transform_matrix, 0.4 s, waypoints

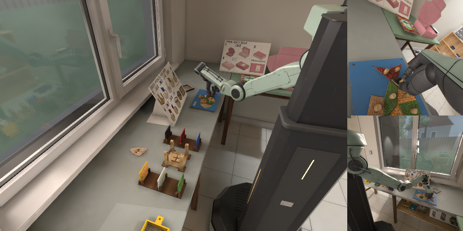R 579 419 45, 0 0 -100, 59 -80 0, 0, tips 20 41 149, 22 69 151, 8 52 83, -13 49 73. Base. Camera -742 339 779, 78 23 -59, 27 -96 -2
matrix: 0.804 0.595 0.001 0.579 0.595 -0.804 0.002 0.419 0.002 -0.001 -1.000 0.045; gripper: 0.000; thumb: 0.020 0.041 0.149; index: 0.022 0.069 0.151; middle: 0.008 0.052 0.083; ring: -0.013 0.049 0.073
base: 0.000 0.000 0.000

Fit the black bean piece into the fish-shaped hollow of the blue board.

matrix: 0.804 0.595 0.001 0.579 0.595 -0.804 0.002 0.420 0.002 -0.001 -1.000 0.039; thumb: 0.020 0.045 0.148; index: 0.022 0.065 0.150
